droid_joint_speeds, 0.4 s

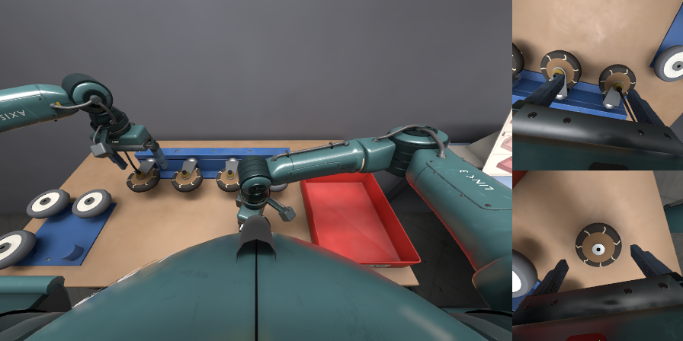R joints 76 16 -98 113 72 -85 29, 315 3 79, 0 -1 -100, -94 34 -1, 110. L joints 102 66 -106 106 -87 83 40, 438 327 181, 1 -1 -100, -1 100 -1, 110. Torso joints 445. Base. Head 0 50. Camera 106 0 548, 64 0 -77, 0 -100 0

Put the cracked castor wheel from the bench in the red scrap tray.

[-0.10, -0.03, -0.08, -0.09, -0.13, 0.08, -0.02, 0.00, 0.00, 0.00, 0.00, 0.00, 0.00, 0.00, 0.00, 0.00, 0.000, 0.000, 0.000, 0.000, 0.00, 0.00]
